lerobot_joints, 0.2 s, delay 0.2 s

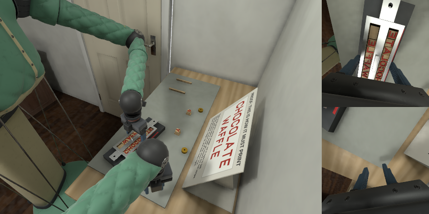R joints 57 55 -78 112 -114 82 -51, 664 -275 83, 0 1 -100, 95 30 0, 40. L joints 59 28 -90 115 58 -88 -39, 563 -33 57, 0 0 -100, 81 -59 0, 83. Torso joints 869. Base. Camera 697 -542 709, -3 74 -67, 100 5 1
{"right_j1.pos": 56.7, "right_j2.pos": 55.4, "right_j3.pos": -78.4, "right_j4.pos": 112.5, "right_j5.pos": -113.6, "right_j6.pos": 81.9, "right_j7.pos": -50.9, "right_grip.pos": 36, "left_j1.pos": 58.8, "left_j2.pos": 28.3, "left_j3.pos": -89.6, "left_j4.pos": 114.7, "left_j5.pos": 58.5, "left_j6.pos": -88.1, "left_j7.pos": -39.3, "left_grip.pos": 76, "t1.pos": 869.2, "forward.pos": 0.0, "left.pos": 0.0, "turn_left.pos": 0.0}

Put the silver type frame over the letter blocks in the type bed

{"right_j1.pos": 56.7, "right_j2.pos": 55.4, "right_j3.pos": -78.4, "right_j4.pos": 112.5, "right_j5.pos": -113.6, "right_j6.pos": 81.9, "right_j7.pos": -50.9, "right_grip.pos": 36, "left_j1.pos": 58.4, "left_j2.pos": 28.2, "left_j3.pos": -90.0, "left_j4.pos": 114.0, "left_j5.pos": 57.9, "left_j6.pos": -87.5, "left_j7.pos": -39.5, "left_grip.pos": 68, "t1.pos": 869.2, "forward.pos": 0.0, "left.pos": 0.0, "turn_left.pos": 0.0}
